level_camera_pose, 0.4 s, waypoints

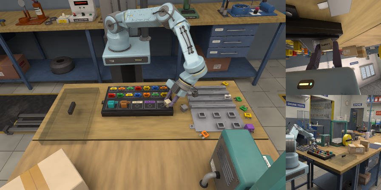R 104 565 577, -51 81 -28, 48 0 -88, 31. Base. Camera 1485, -3 66 75, 100 5 0
R526641394449581472548500412031 B500500500

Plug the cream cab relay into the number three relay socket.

R526641394449581472548500412016
